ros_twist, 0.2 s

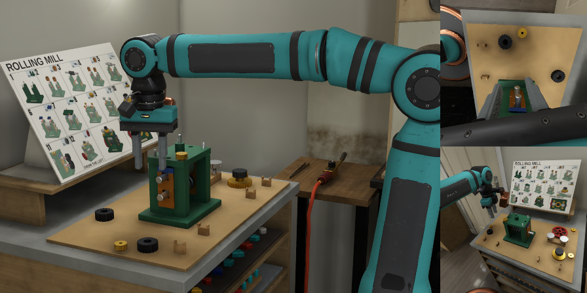R 535 -36 172, 0 -1 -100, 99 16 0, 40. Camera -54 1172 576, 33 -91 -27, -94 -34 0

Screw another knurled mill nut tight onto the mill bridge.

twist: {linear: {x: 0.044, y: 0.126, z: -0.151}, angular: {x: 0.01, y: 0.02, z: 1.91}}
gripper: {position: 0.040}
